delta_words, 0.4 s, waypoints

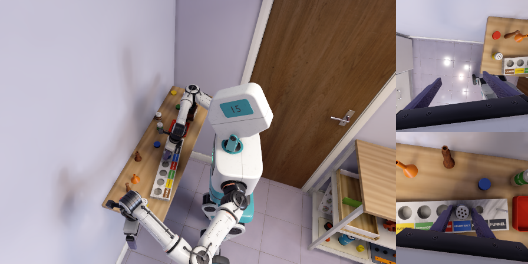R -69 1286 918, -23 97 8, 32 0 95, 58. L -154 1100 395, 0 100 0, 7 0 100, 128. Base. Camera 1335, 7 76 65, 100 -9 0

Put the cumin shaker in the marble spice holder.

R up 16 ccw 1
